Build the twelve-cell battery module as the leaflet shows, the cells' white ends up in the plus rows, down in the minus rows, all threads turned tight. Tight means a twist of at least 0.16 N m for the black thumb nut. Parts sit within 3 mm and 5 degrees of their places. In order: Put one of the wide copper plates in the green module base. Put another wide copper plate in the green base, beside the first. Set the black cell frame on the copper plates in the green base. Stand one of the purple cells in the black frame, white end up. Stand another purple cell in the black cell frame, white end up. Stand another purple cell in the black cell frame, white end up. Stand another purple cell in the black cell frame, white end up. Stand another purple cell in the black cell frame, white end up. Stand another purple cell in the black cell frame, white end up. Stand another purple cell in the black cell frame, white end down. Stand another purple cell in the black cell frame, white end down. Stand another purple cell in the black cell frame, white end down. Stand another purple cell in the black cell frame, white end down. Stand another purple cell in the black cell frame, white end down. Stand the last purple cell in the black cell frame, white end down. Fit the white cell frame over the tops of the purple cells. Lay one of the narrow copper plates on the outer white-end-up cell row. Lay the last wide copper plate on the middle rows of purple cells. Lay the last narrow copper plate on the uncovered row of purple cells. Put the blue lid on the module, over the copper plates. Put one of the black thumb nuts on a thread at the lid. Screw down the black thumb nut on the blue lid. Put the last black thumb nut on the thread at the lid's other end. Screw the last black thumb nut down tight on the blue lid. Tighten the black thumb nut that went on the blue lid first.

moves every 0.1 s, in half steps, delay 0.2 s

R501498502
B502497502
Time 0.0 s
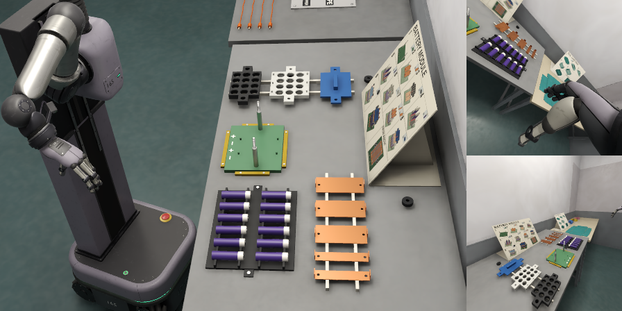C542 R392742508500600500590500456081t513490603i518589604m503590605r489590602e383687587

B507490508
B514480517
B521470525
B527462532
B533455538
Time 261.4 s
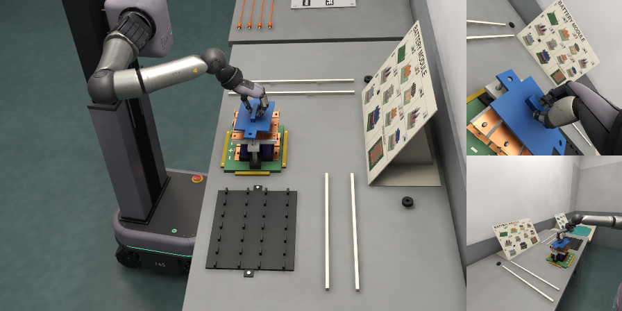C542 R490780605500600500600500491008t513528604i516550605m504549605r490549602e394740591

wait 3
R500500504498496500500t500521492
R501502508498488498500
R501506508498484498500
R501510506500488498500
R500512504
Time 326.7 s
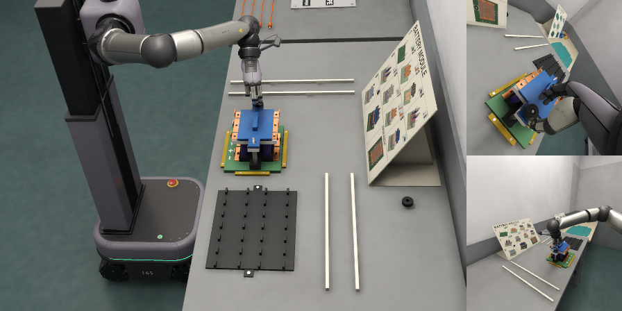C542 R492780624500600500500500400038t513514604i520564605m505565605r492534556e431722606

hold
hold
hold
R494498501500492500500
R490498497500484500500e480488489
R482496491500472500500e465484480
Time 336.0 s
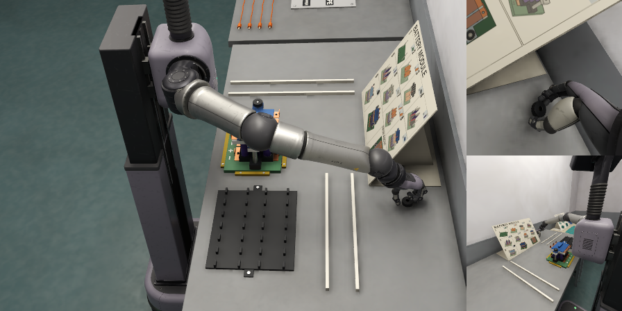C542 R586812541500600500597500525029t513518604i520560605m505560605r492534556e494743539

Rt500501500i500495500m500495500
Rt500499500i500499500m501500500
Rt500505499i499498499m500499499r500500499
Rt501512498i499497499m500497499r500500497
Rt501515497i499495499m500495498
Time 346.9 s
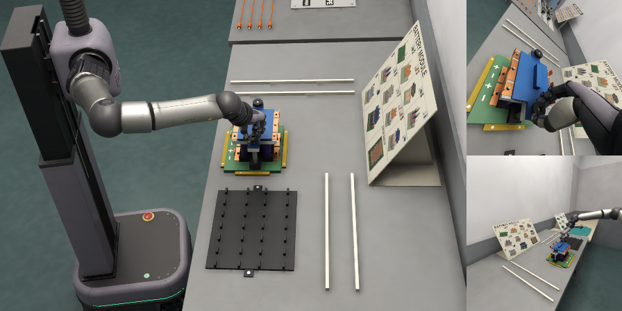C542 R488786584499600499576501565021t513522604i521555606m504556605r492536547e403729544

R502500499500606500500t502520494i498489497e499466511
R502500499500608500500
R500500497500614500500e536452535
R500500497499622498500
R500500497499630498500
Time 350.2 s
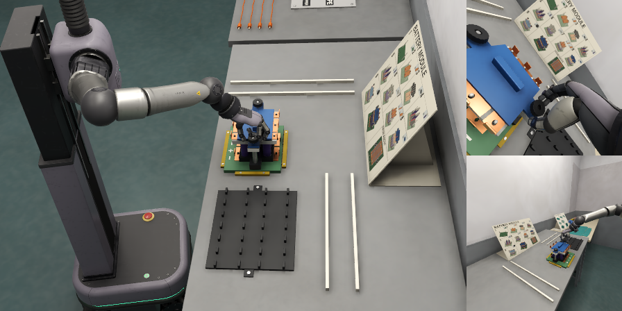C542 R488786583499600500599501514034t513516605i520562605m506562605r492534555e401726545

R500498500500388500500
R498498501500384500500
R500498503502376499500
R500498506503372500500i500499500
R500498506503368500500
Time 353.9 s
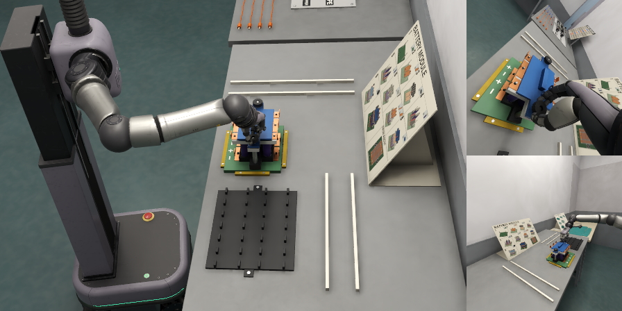C542 R488786584499600499561502579021t513524604i520557605m505559605r492534552e404742543

R500498500500630497500r500500498
R502498499500632497500e522498507
R502498499500634497500
R502498499499636498500t501519493r500501498
R500498497499636498500
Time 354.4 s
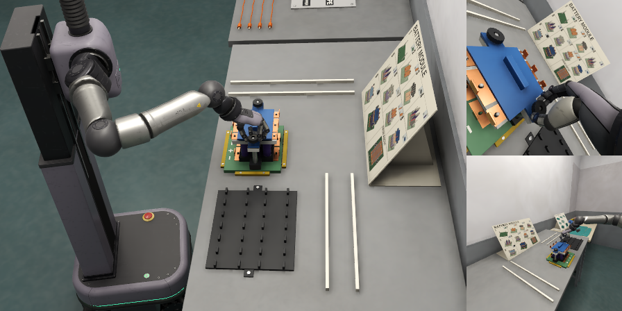C542 R488786584499600500600501495021t514524604i520557605m505558605r492534549e403742542

R500498497499634498500
R500498497499634498500t500521493m500492497r499501499e592482563
R499498498498628501500
R497498497498604501500e564474558
R496498498498574501500i499491498m499493498
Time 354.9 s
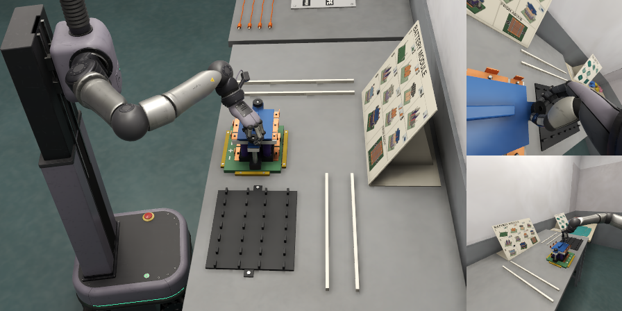C542 R488786584500600501550501414021t514522604i520556605m506557604r491536547e422738554

R496496498497542500500e520472525
hold
R496498498500506500500
hold
hold
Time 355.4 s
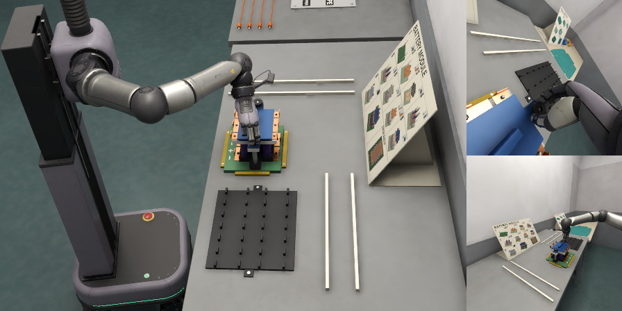C542 R488786584500600499509499400021t513522604i520555605m505557605r491536547e428733560

R497498500500500500500
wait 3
R496498498501496502500t502518495i498493498m500494498
R495498497501490502500t500507498i499497499m500498499
R495498497501480502500t500499500i500501500m500501500e485486489
R495498497501466502500t500498500i500502500m500502500
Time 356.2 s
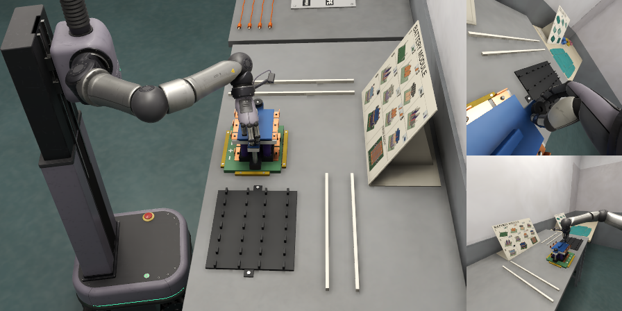C542 R488786584501600499510499400022t512522605i520555605m505557605r491536547e427733560

R496498498501432502500t499498500i500504500m500504500
R497500500501398502500t499498500i500505500m500505500
R497500503501374502500t499498499i500505500m500503500r500499503
R497498503501366502500t499499499i500503500r501498505
R497498505500364500500r501498506
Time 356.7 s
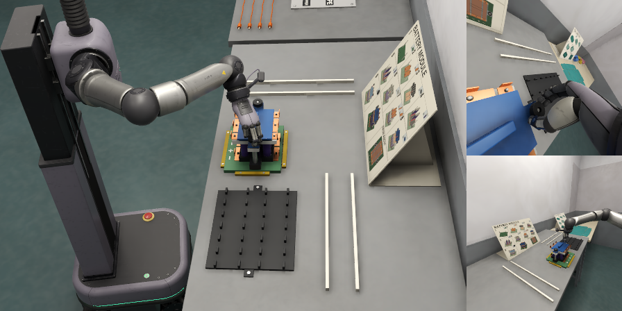C542 R488786583500600500551500414031t513517605i520560605m505562605r491536547e418732552

R498498504500364500500r500499505
R498500504500366500500r500500504
R500498503502368499500
R500496503503372497500
R501496502503374497500
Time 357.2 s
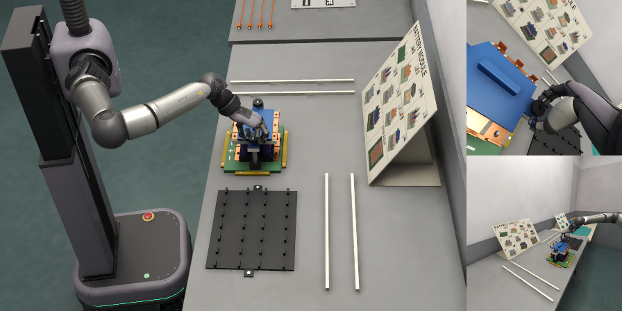C542 R488787583498600499600502495033t512516604i520562605m505562605r492534555e402739542

R501496502503376497500e518504506
R503496503503374497500
R503496503502372499500
R503496503502368499500
R501496504502368499500
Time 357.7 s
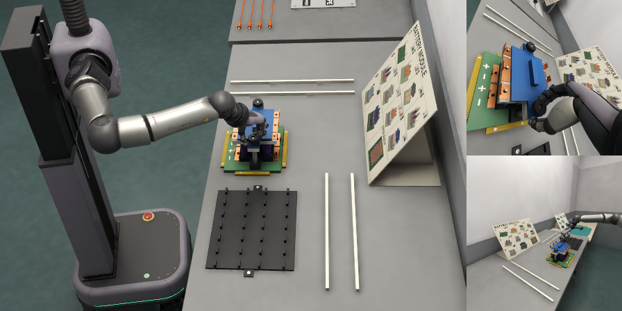C542 R488787583499600499564502577033t512516604i520562605m505562605r492534555e406740544

R500498506502366499500
R498498504502384499500e592500566
R498498504502410499500
R498498501500444500500
hold
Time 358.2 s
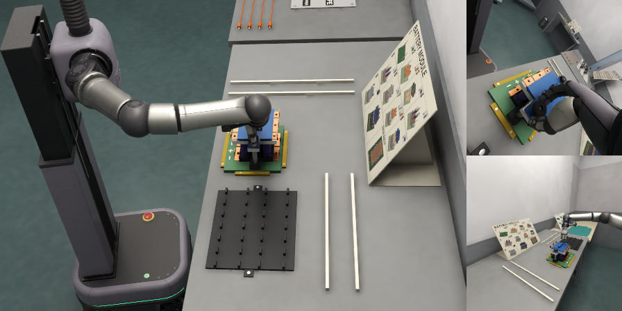C542 R488786584500600500475500597033t512516604i520562605m505562605r492534555e425738556

hold
hold
R498498501500500500500
hold
hold
Ri500499500
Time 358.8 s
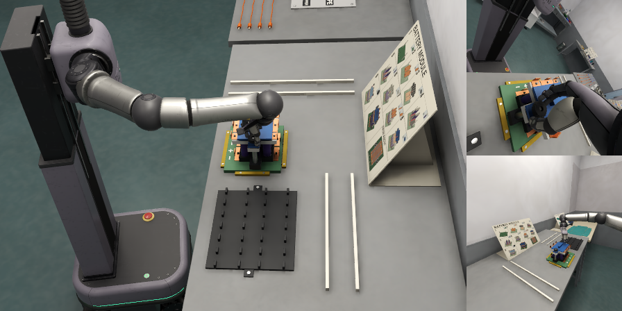C542 R488786583500600500458500591033t512516604i520562605m505562605r492534555e427738559

R497498503500502500500t500504500i500495500m501496500
R498496504500506500500
R498496504500514500500i500495500m500496500
R498496501500526500500t500503501i500495500m500495500
R497498500500554500500i500499500
R499498498498588501500t501500500i500499500m500499500
R499500498498618501500t501508498i499495498m499496498r500500499
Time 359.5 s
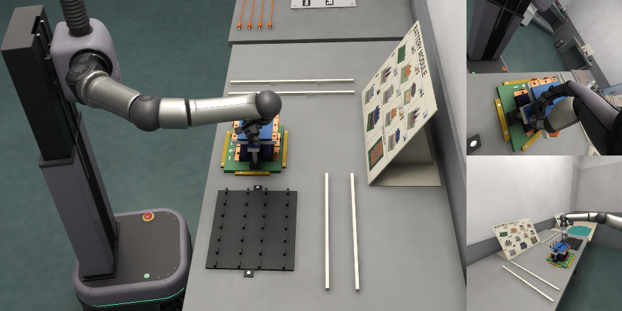C542 R488786584500600500468500595025t512520605i520557606m505558606r492534555e424738556

R499500498500632500500t502516495i498491497m499492496r500500497
R498500501500634497500t502519494i498489497m499489496e403518444
R500498500500632497500t501517495i498489497
R500498500500630497500t501517495i499487497m500488496r500500498
R500498500502626499500r500500498
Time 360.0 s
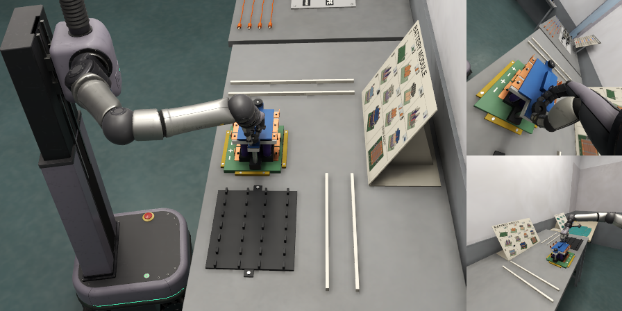C542 R488786584499600499551502586021t513523604i520557605m505558605r492534553e406739544

R500498500500626497500r500500498
R500498500500626497500r500500498
R499498498499630498500
R500500497499632498500r500500498e548472522
R500498497499636498500
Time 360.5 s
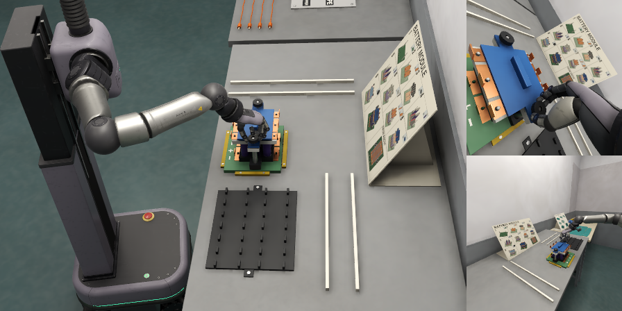C542 R488786584499600500599501510021t513523604i521556606m506558605r492534550e402739542

R499498498499636498500
R497498497497636500500t501518494r500501499e591462562
R497500497497636500500
R496498498497628500500
R494498500497602500500t500520493i497491497m499491497r500501499
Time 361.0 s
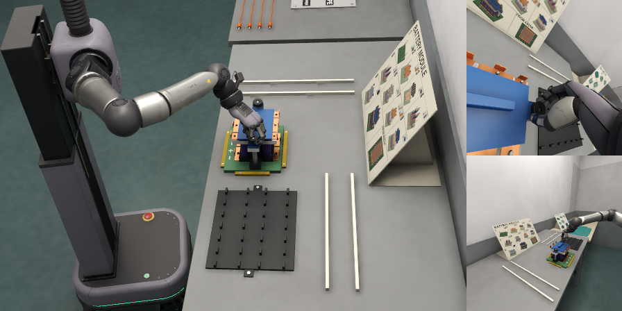C542 R488786584499600501563502422021t514522604i521555605m506556605r492535548e419731553

R494498500497570500500
R494498500498538501500e524490527
R494498500
hold
hold
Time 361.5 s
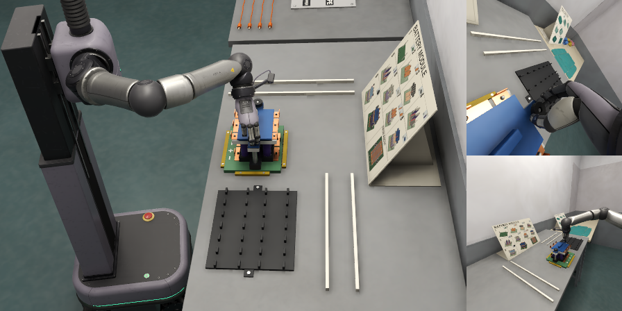C542 R488786584500600500507500400021t513521604i520555605m505556605r492536547e428728562

R496498501500500500500
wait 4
R496498501500496500500t500510498i500495499m500496499
R494498500498490501500t501500500i500499500m500499500
R494498500498480501500t500498500i500502500m500501500
R494498500500464503500t500498500i499503500m500503500
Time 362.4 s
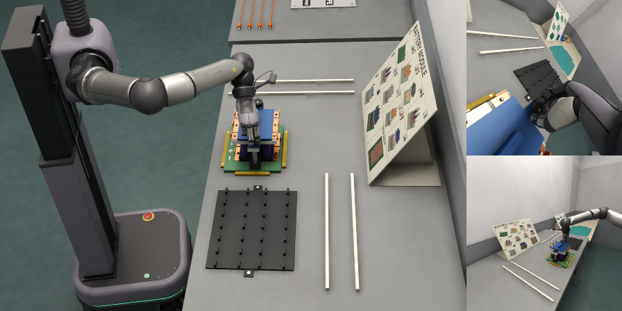C542 R488786584501600500506500400022t513521604i520555606m505556605r492536547e428728562

R496498501501430502500t499497500i499504500m500504500
R497500500501398502500t499497500i500505500m500505500r500499502e436516439
R498498501502374499500t498497500r500499504
R497498503502366499500t499499500r500499505
R498498504502366499500r500499505
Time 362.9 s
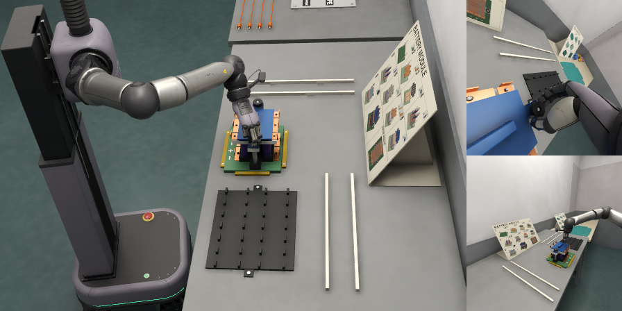C542 R488787583499600500549501413032t514516604i519560606m505561605r492535548e418730553

R498498504499366498500t500501500r500499504
R500498503500368497500r500499503
R498498501502370499500r500500502
R500498500502372499500
R500496500502376499500
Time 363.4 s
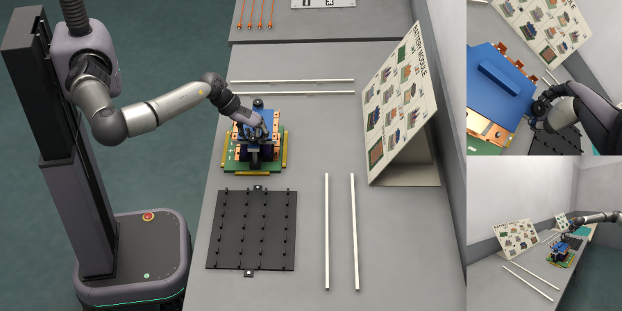C542 R488787584499600500600501494033t513516604i520562606m505562605r492534555e401738542

R501496502502376499500
R501498502502378499500e540496516
R503498503502374499500
R503498503502370499500
R501496504502366499500
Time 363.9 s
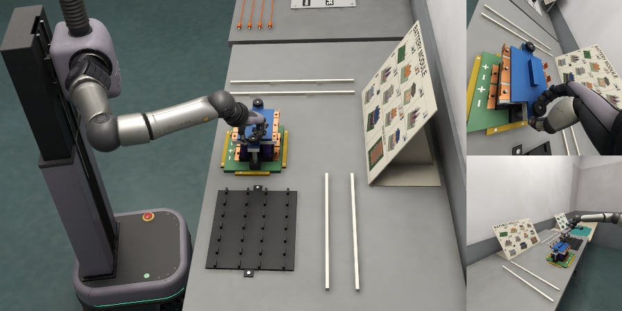C542 R488786583499600499565502576033t513516604i520562606m505562605r492534555e406739544

R500496506502364499500
R500498506503380500500
R498498504503406500500
R498498501500440500500
hold
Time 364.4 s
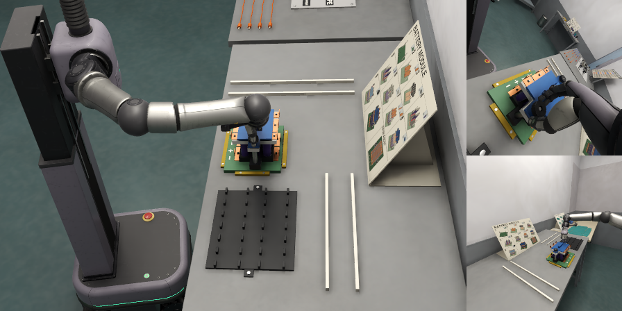C542 R488786584500600500476500597033t513516604i520562606m505562605r492534555e425736557

hold
hold
R497498503500500500500
hold
Rt500505500i500494500m500495500
R498500501499502498500
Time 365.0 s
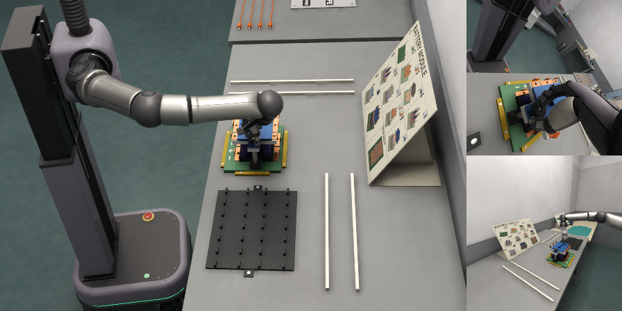C542 R488786584500600500458500591033t513516604i520562606m505562605r492534555e428736559

R498500501499512498500i500494500m500495500
R498500501500524500500t500504500i500494500
R497500500500550500500t500502499i500497499m500498499e460508463
R499500498500586500500t501511497i499494498m500494498r500500499
R499500498499616498500t502518495i498491497m500491497r500500497
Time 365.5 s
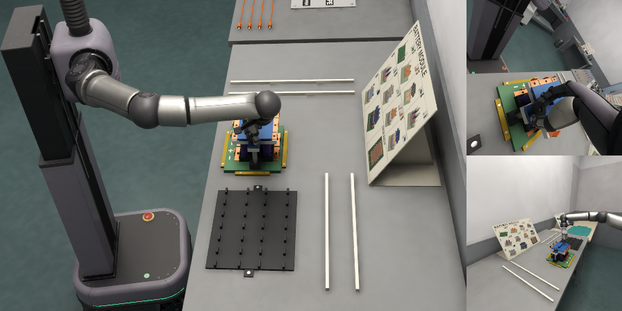C542 R488786584500600500470500595024t512520604i520556606m505558606r492534555e425736556

R499498498500634500500t503520494i498489497m500489496
R498498501500636500500
R500500500502632499500t503517494i498488496r500500498
R500500500500628497500r500500498
R500498500500624497500r500500498
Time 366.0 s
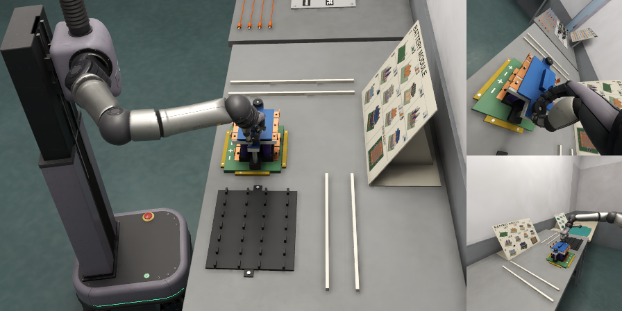C542 R488787584499600499558502582021t513524604i520557606m505558605r492534552e406738544

R498498501500622497500
R499498498500622497500t501517495r500500498e496500498
R499498498500624497500
R499498498499630498500
R499498498499634498500r500501498e568460536
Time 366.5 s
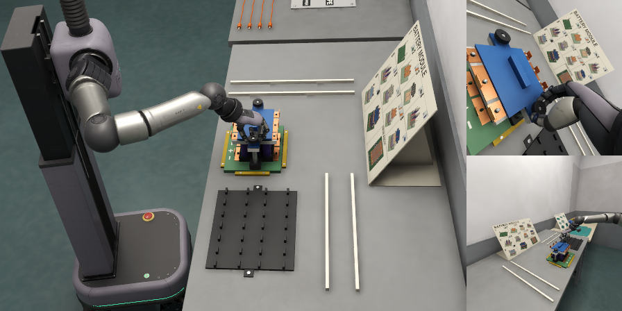C542 R488787584499600500600501505021t514523604i520557605m505558605r492534549e401738542

R499498498499638498500
R499500498497638500500
R497498497497638500500
R497498497497636500500t501519494m499491497r499501500e590474578
R496498498497616500500
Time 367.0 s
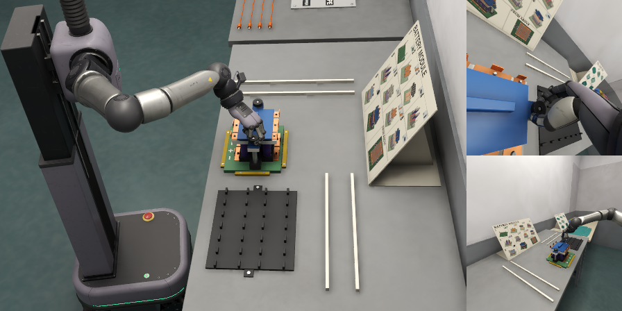C542 R488787584499600501558501418021t514522604i520556605m505556605r492535547e418729553

R496498498497586500500
R494498500497550500500
hold
hold
hold
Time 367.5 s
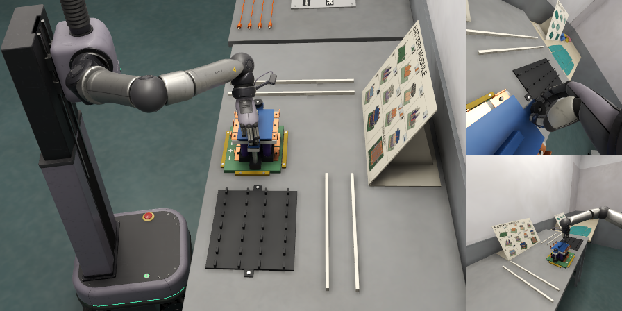C542 R488787584500600500502500400021t514522604i520555605m504555605r491536547e428727563

R496498501500500500500t500520493i498490497m500493497
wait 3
Rt499519494i499490497
R497498500500496500500t499509498i499495499m500496499
R496498498498490501500t500499500i499500500m500501500
R496498498498480501500t500498500i500502500m500502500
R496498498500464503500t500498500i500503500m500503500
